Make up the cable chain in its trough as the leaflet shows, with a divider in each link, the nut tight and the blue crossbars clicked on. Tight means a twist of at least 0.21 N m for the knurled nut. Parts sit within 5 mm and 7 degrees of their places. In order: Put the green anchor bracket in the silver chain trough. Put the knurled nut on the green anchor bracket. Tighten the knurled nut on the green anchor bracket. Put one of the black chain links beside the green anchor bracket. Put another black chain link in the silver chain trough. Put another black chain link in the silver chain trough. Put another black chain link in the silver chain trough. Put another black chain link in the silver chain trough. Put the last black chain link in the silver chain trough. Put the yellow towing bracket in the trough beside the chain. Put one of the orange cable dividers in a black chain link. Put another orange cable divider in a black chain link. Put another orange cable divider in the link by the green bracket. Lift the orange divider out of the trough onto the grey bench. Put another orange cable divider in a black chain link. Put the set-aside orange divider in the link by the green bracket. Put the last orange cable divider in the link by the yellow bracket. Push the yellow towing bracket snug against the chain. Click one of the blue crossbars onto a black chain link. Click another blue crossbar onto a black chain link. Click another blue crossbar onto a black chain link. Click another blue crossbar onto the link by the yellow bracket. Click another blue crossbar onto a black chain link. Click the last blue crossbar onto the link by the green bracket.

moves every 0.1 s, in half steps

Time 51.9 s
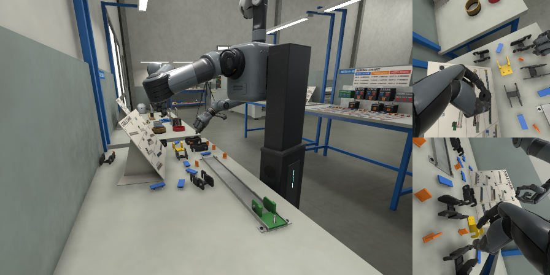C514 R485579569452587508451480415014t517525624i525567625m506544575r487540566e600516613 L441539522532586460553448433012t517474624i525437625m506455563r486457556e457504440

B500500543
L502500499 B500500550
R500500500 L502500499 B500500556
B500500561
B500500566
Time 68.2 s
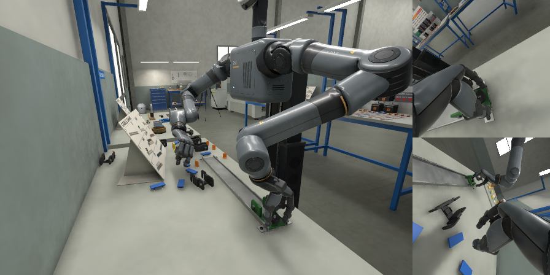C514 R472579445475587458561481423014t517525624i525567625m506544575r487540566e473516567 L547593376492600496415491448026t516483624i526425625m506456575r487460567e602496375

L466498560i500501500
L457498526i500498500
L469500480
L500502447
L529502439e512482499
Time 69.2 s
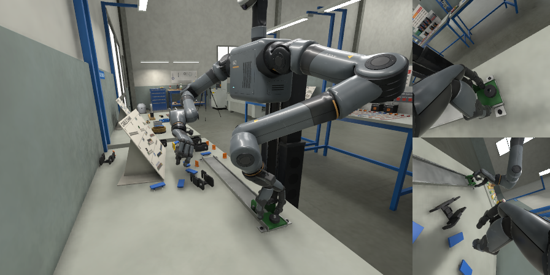C514 R472579446475587458561481423014t517525624i525567625m506544575r487540566e473516567 L542592384491600495415490448025t516483624i526426625m506456575r487460567e600500376

L469500480
L500502447i500499500
L528500438
L542500459i499509499
L536502510i499512499
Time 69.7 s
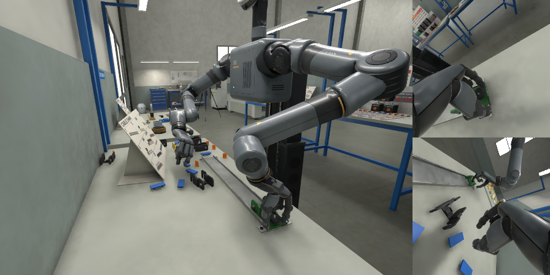C514 R472579445475587458561481423014t517525624i525567625m506544575r487540566e473516567 L546593375492600496415491448026t516483624i526424625m506456575r487460567e600498375

L502502549i500504500
L466498560i500500501
L457498526i500498500
L471500479
L500502447
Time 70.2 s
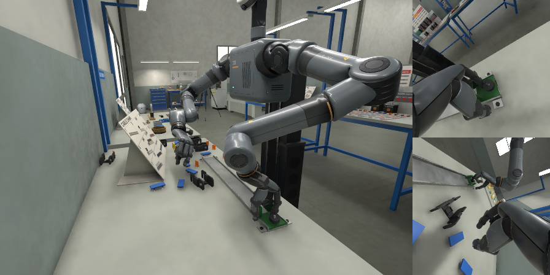C514 R472579446475587458561480423014t517525624i525567625m506544575r487540566e473516567 L539593381492600496415491448028t516483624i526421625m506456575r487460567e598502375

L529500439
L541500460i499509500
L534502508i499512500
L503500547i500504500
L468498560i500499500
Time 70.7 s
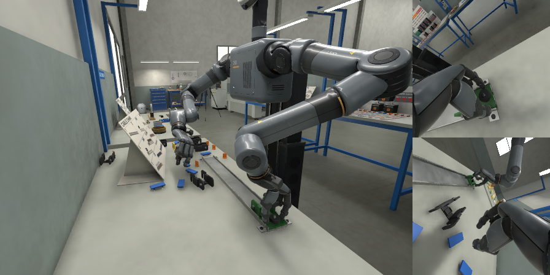C514 R472579445475587458561481423014t517525624i525567625m506544575r487540566e473516567 L546593379491600496415490448025t516483624i526427625m506456575r487460567e601497375

L459498528i500498500
L469500480
L498502448
L529502439
L541500460i499509500e524474503
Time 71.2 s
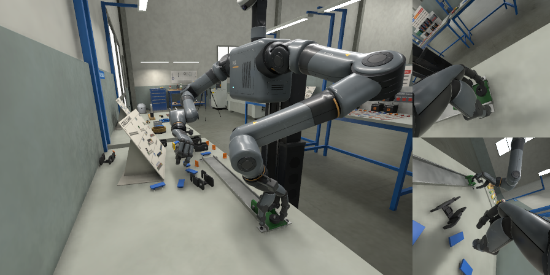C514 R472579446475587458561480423014t517525624i525567625m506544575r487540566e473516567 L544592375492600495415491448029t516483624i527419625m506456575r487460567e599499375

L534502508i499512499
L504502548i500504500
L468498560i500500499
L457498526i500498500
L469500480
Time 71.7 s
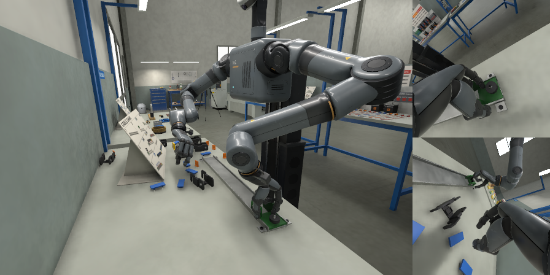C514 R472579446475587458561480423014t517525624i525567625m506544575r487540566e473516567 L540592382492600495415490448026t516483624i526425625m506456575r487460567e599501376

L498502448
L528500438
L542500459i499509500
L539502505i499512500
L524502518i500504500
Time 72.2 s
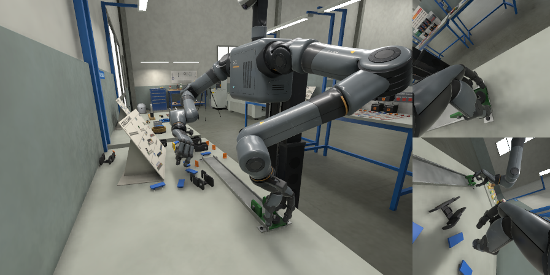C514 R472579445475587458561481423014t517525624i525567625m506544575r487540566e473516567 L547593376492600496415491448026t516483624i526425625m506456575r487460567e602496375

L507498510i500500499
Li500497500
hold
L499500503
L480502528
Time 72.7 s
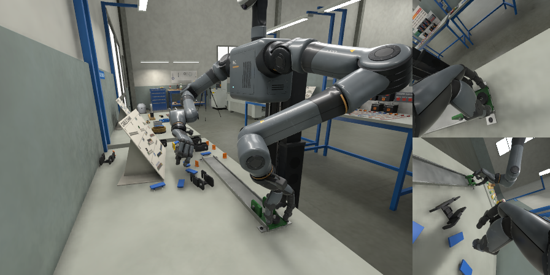C514 R472579445475587458561481423014t517525624i525567625m506544575r487540566e473516567 L547592378492600495415491448025t516483624i526425625m506456575r487460567e602495376

L462502547
L461500524
L473498485
L500500457
L525502444
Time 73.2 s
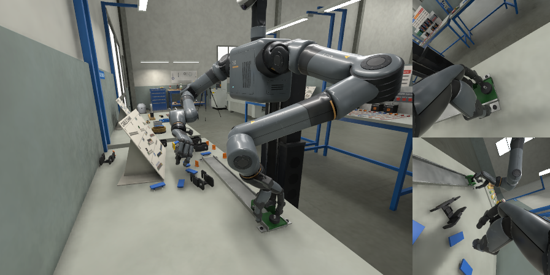C514 R472579446475587458561480423014t517525624i525567625m506544575r487540566e473516567 L542592378492600496415491448030t516483624i527417625m506456575r487460567e598500375

L536500464i499507500
L531500506i499509500
L500500543i500503500
L469498557i500500499
L463498527i500499500
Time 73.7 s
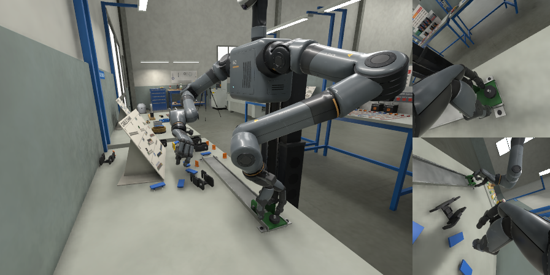C514 R472579445475587458561481423014t517525624i525567625m506544575r487540566e473516567 L544592382492600495415490448025t516483624i526426625m506456575r487460567e600499376

L474500484i500499500
L502502453
L525502444
L534500465
L531500506i499509499
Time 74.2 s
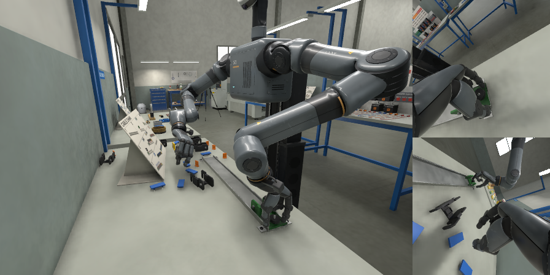C514 R472579445475587458561481423014t517525624i525567625m506544575r487540566e473516567 L546593375492600496415491448026t516483624i526424625m506456575r487460567e600497375

L501500540i500503500
L470500556i500500501
L463498527i500499500
L475498485i500499500
L501500456
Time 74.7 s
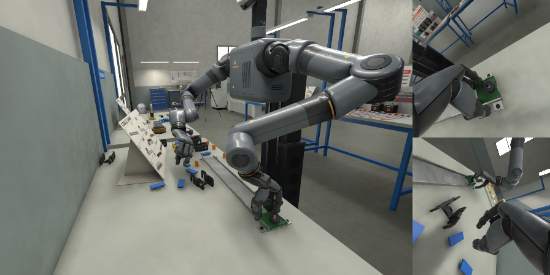C514 R472579446475587458561480423014t517525624i525567625m506544575r487540566e473516567 L541592381492600496415491448028t516483624i526421625m506456575r487460567e598500375

L525502444
L534500465i499507499
L529500504i499509499e522482504
L501500540i500503500
L470500556i500499500
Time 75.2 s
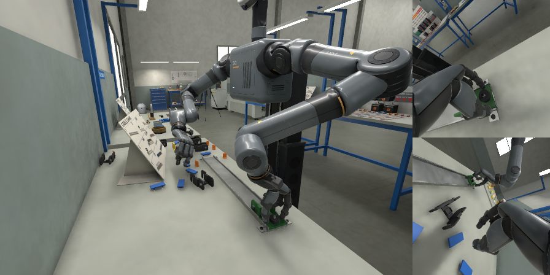C514 R472579445475587458561481423014t517525624i525567625m506544575r487540566e473516567 L545593381491600495415490448025t516483624i526426625m506456575r487460567e601497376

L463498527
L475500485i500499500
L501502456
L523500445
L534498465i499507500
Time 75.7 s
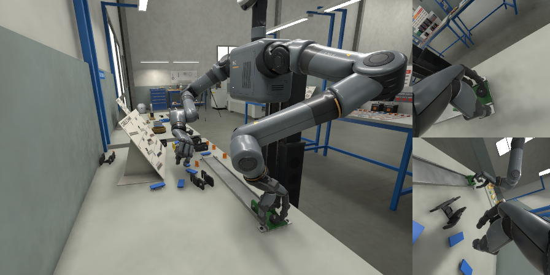C514 R472579446475587458561481423014t517525624i525567625m506544575r487540566e473516567 L544592375492600495415491448028t516483624i526421625m506456575r487460567e599499375

L529500504i499509500
L502502542i500503500
L470500556i500500499
L463498527i500499500
L475500485
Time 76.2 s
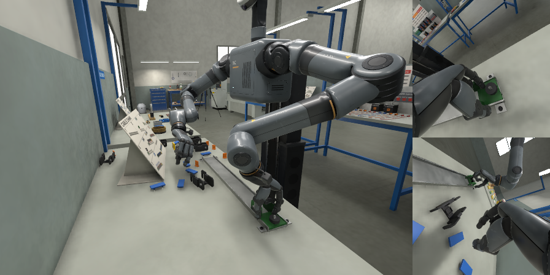C514 R472579446475587458561480423014t517525624i525567625m506544575r487540566e473516567 L541592382492600495415490448026t516483624i526425625m506456575r487460567e599500375

L500502454
L523500445
L536498464
L531500503i499509499
L501500540i500503500
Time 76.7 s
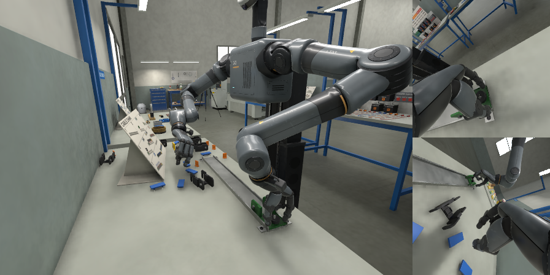C514 R472579445475587458561481423014t517525624i525567625m506544575r487540566e473516567 L547593377492600496415491448025t516483624i526426625m506456575r487460567e601496375

L470500556i500500499
L463500527i500499500
L474500486
L500500454
L525500444
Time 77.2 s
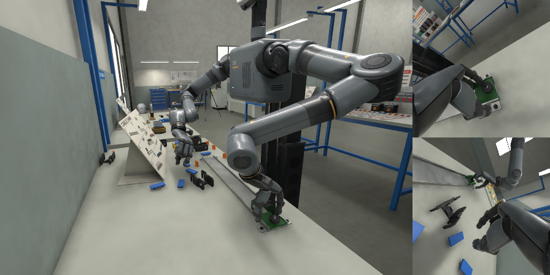C514 R472579446475587458561480423014t517525624i525567625m506544575r487540566e473516567 L542592379492600496415491448029t516483624i527418625m506456575r487460567e598500375

L538500460
L535502498500502500500i499509500
L515504522506500491500
L495504528509500482500i500501500
L489504520507500486500i500497500
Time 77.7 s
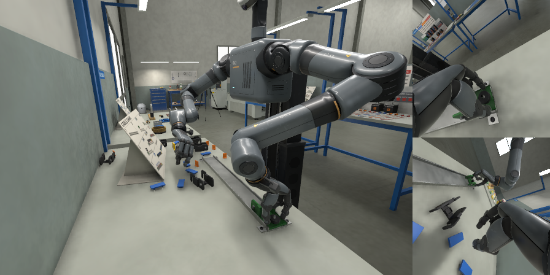C514 R472579446475587458561481423014t517525624i525567625m506544575r487540566e473516567 L546593379500600500415500448024t516483624i526427625m506456575r487460567e599499375

Li500496500
hold
Li500499500
L503502501502498499500t500497500i500502500
L502504499502486499500t500495500i499504500
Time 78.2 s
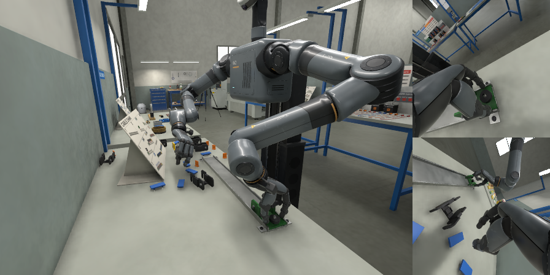C514 R472579446475587458561481423014t517525624i525567625m506544575r487540566e473516567 L546593380501600501416501446025t516483624i526427625m506456575r487460567e597501375

L502506496501474502500
L505506497501480502500t501495500i500504500
Lt502495500i500504500
Lt502495500i500504500
L503506498t502495500i500504500
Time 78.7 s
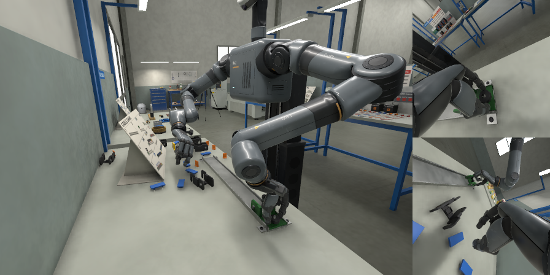C514 R472579446475587458561481423014t517525624i525567625m506544575r487540566e473516567 L546594379500600501422500437016t516477624i525433625m506456575r487460567e599500375

Lt501495500i500504500
Lt501495500i500502500
Lt501493499i500507498
Lt502480494i498520492m500500497r500500498
Lt504468487i498531485r500500497
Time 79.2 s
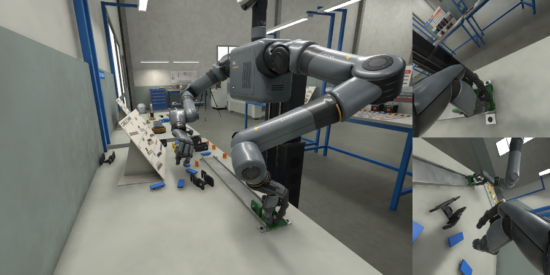C514 R472579445475587458561481423014t517525624i525567625m506544575r487540566e473516567 L546594379500600501422501437011t516474623i525436624m506456573r487460566e599501375

Lt505465485i497533483m500500497r500500497
Lt506465486i497534483m500500497r500500497
Lm500500497r500500497
L499498503500506500500t507466486m500500497r500500497
L499500503500514500500m500500497r500500497
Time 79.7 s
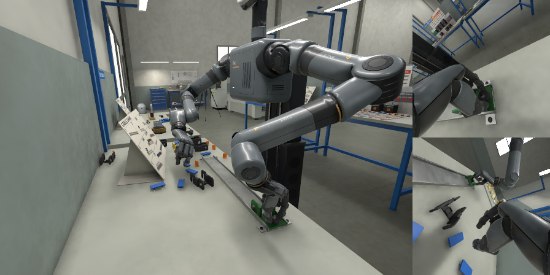C514 R472579445475587458561481423014t517525624i525567625m506544575r487540566e473516567 L547594379500600501420501439010t515473623i525437624m506456569r487460561e599501375

L499500503500520500500
L501498502500524500500t507465485m500500497r500499497
L500500500500524500500
L500500500500524500500m500500497
L500498500500524500500m500499498r500499499
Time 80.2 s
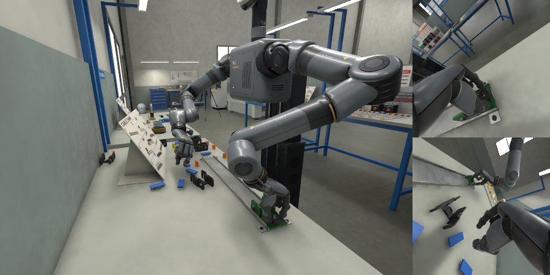C514 R472579446475587458561481423014t517525624i525567625m506544575r487540566e473516567 L547594379500600502410501457010t518473623i525436625m506456564r487459557e597501375

L502500499500524500500
L502500499498522501500
L500500500498514501500
L500500500500510500500
L500500500500510500500
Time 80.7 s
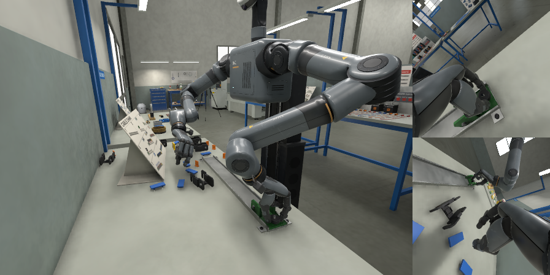C514 R472579446475587458561481423014t517525624i525567625m506544575r487540566e473516567 L547594379500600501404501471011t518473623i525436625m506455564r487458557e596501374

L500500500500510500500t502465485r500499499
L500500500500510500500
L500500500500508500500
L500500500500508500500
L500500500500510500500
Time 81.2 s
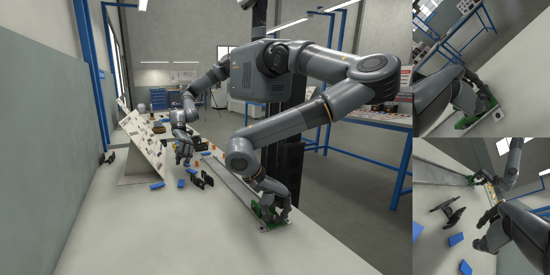C514 R472579445475587458561481423014t517525624i525567625m506544575r487540566e473516567 L547594379500600501403501477011t518473623i525436625m506455564r486457556e596501374

L500500500500510500500
L500500500500510500500
L500500500500510500500
L500500500498510501500
L500500500498510501500
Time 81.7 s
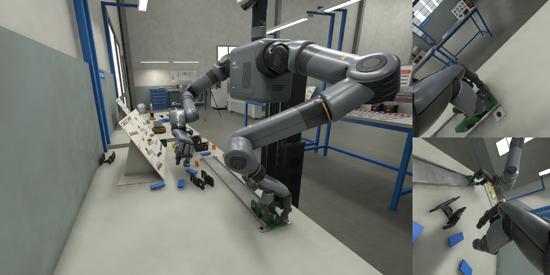C514 R472579445475587458561481423014t517525624i525567625m506544575r487540566e473516567 L547594379500600501401500484011t518473623i525436625m506455564r486457556e595500374

L500500500500510500500
L500500500500510500500t501465485
L500500500500510500500
L500500500501510502500
L500500500501510502500
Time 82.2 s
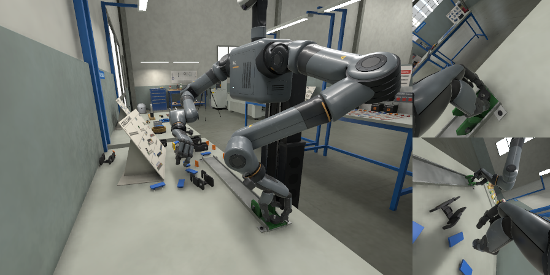C514 R472579445475587458561481423014t517525624i525567625m506544575r487540566e473516567 L547594379500600501400500491011t518473623i525436625m506455564r486457556e595500374

L500500500500510500500
L500500500500498500500
hold
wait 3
Lt501473490i498526488
L500498500t500491498i499510497
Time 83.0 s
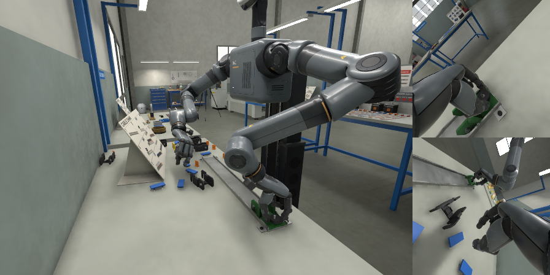C514 R472579445475587458561481423014t517525624i525567625m506544575r487540566e473516567 L547594379500600502400500490011t517473623i525436625m506455564r486457556e595500374

L500496500t500501500i500499500
L500494500t500501500i500499500
L500480500t499501500i500499500
L500468500t500502500i500499500
L499462503t500505500i501495500m500500502r500501502
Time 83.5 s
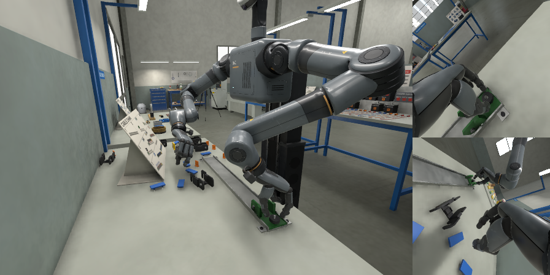C514 R472579445475587458561481423014t517525624i525567625m506544575r487540566e473516567 L547589379500600501400500491015t517476624i525433625m506455564r486457556e596496373

L498464501t500506500i501494500m500501505r500501505
L500478500t500504500m500502507r500501505
Lm500501507r500501505
Li500499500m500500506r500501505
Lr500501505
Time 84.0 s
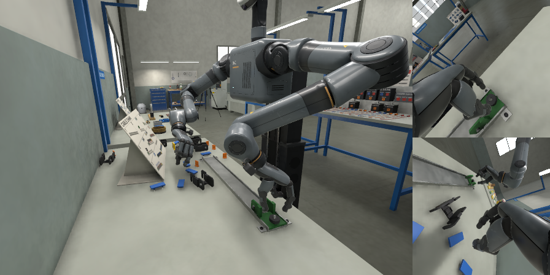C514 R472579445475587458561481423014t517525624i525567625m506544575r487540566e473516567 L547585379500600501400500491022t517481624i526427625m506457573r487459564e596492372

hold
Lm500500501
hold
L499498503
hold
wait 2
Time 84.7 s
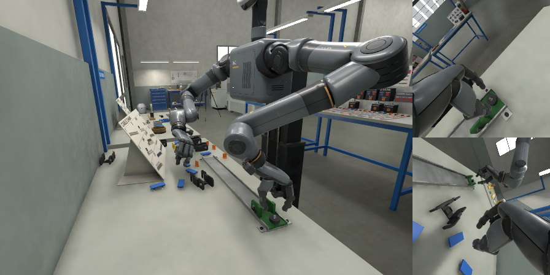C514 R472579445475587458561481423014t517525624i525567625m506544575r487540566e473516567 L547585380500600502400500491023t517481624i526427625m506456575r487460566e596492372

R499494503 L497492502500498500500t500505500i501494500
R498488508 L490484507499490503500t500511500i501489500
R492478527 L468480524500468510500t500515500i502485500
R485472549 L445480544498444516500t500516500i502485500
R480472567 L432484556496430515500
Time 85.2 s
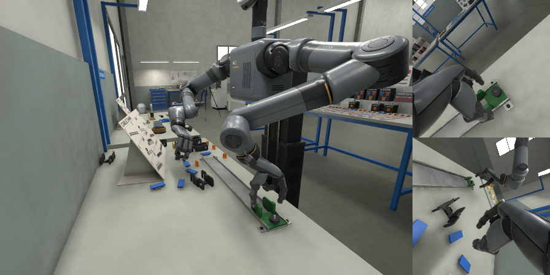C514 R470574451475587458561481423014t517525624i525567625m506544575r487540566e473510573 L540581385493600500405494468045t517496624i527411625m506456575r487460566e596492372

R479480570 L428490558493422514500
R485490546 L433496558492420513500
R495498518 L436498555492418510500i500499500
R499502503 L439500553494418509500
L443500551495420506500e502546518
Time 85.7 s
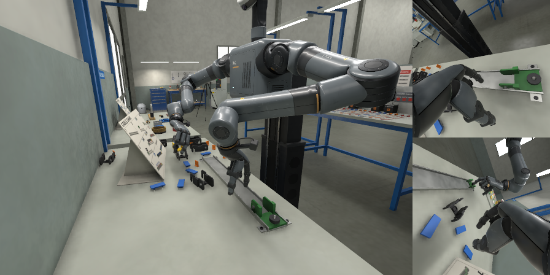C514 R468572462475587458561480423014t517525624i525567625m506544575r487540566e473501580 L521579400490598484454481413054t517502624i528406625m506456575r487460566e595504375

L445500551495418503500e499548520
L448500552496418501500e499546520
L452500550497418499500e500544522
L455498548498418501500e504544527
L458498545501418502500e505548533
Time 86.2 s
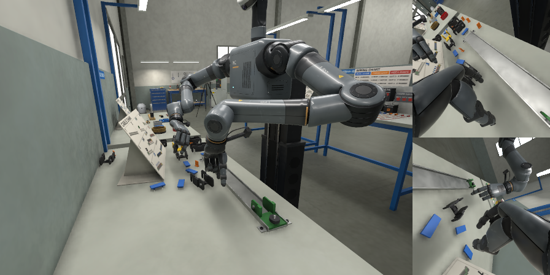C514 R467572462475587458561480423014t517525624i525567625m506544575r487540566e473501580 L509579412504597477522477405054t517502624i528406625m506456575r487460566e594517381

L463498545501420502500e506552537
L469500543502420503500e510554547
L470500542503418505500
L475500541503418505500
L478498542504418507500
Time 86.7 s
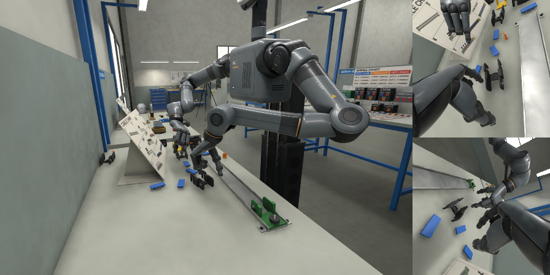C514 R467572462475587458561480423014t517525624i525567625m506544575r487540566e473501580 L499578425518598491587480454054t517502624i528406625m506456575r487460566e597532394

L480498542502420511500
L485502542501420512500
L488502542500420514500
L492504542496420515500
L495508542493424514500
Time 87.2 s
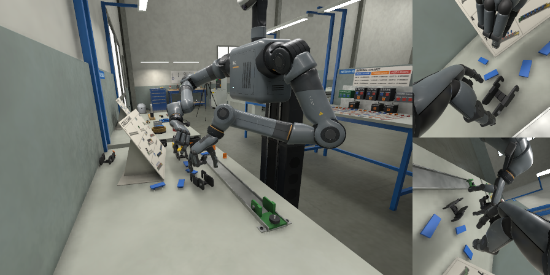C514 R467572462475587458561480423014t517525624i525567625m506544575r487540566e473501580 L495578435510599504597490521054t517502624i528406625m506456575r487460566e600545420

L496512541490430514500
L499516530492452510500
L498516516496476505500
L501512504498490501500
hold
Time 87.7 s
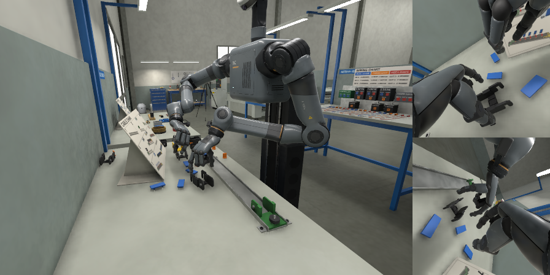C514 R467572462475587458561480423014t517525624i525567625m506544575r487540566e473501580 L494582442500600501577500563054t517502624i528406625m506456575r487460566e600548436

hold
hold
L498520497499498498500t500497500i500502500
L497538492497496499500t500495500i500504500
L497540492498496501500t500495500i500504500
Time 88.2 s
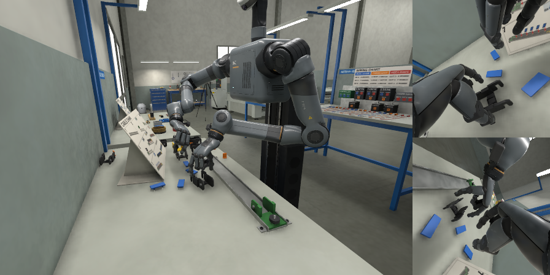C514 R467572462475587458561480423014t517525624i525567625m506544575r487540566e473501580 L494585441500600500577500564052t517500624i528407625m506456575r487460566e599548437

L499536496t500495500i500505500
L500524500t500495500i500505500
L501512502i500505500
L500504500t500496500i500505500
L500502500t500497500i500505500
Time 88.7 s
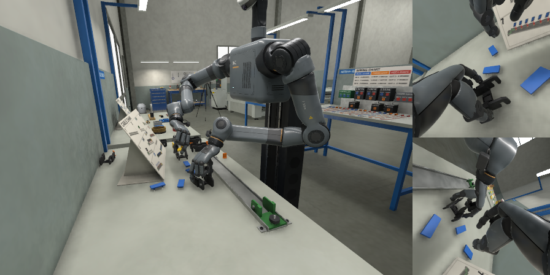C514 R467572462475587458561480423014t517525624i525567625m506544575r487540566e473501580 L493592440500600500576500565040t517492624i527416625m506456575r487460566e600548436

Lt500497500i500505500
Lt500497500i500505500
Lt499502500i500499500
Lt500493500i499509499m500500499r500500499
L500496500t501482498i499518497m500500497r500500497
